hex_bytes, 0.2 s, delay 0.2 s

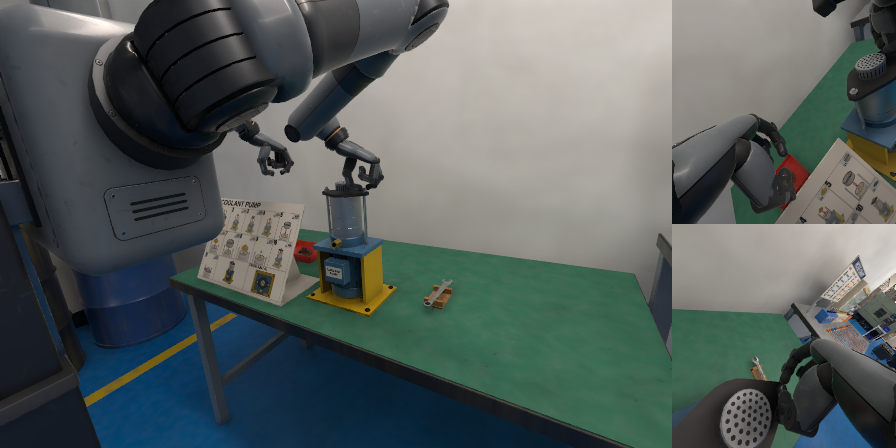R 64 144 803, 0 100 0, 100 0 -6, 1, tips 16 33 108, 25 57 108, 6 45 63, -14 43 56. L -191 104 973, 0 100 1, -80 1 -60, 6, tips 18 -31 108, 25 -62 109, 6 -43 74, -13 -40 67. Base. Camera 456, -2 27 96, 100 8 0

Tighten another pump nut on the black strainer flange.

81281C80580C80B38BF4B7FE7E97FE800811804800800800800800800800800800800800800F12800800800800800800800800800800800800800800800
